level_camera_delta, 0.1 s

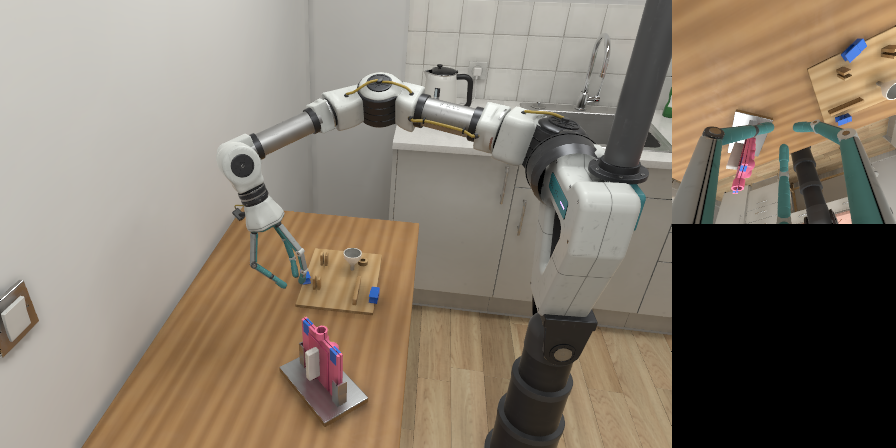R -95 728 952, 35 93 -11, 86 -27 44, 33, tips 0 -24 199, 20 11 200, -19 11 200. Base. Camera 894, 0 52 85, 100 0 0

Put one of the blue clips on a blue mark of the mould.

R503515569484509505500t500500500i500500500m500500500 B500500500
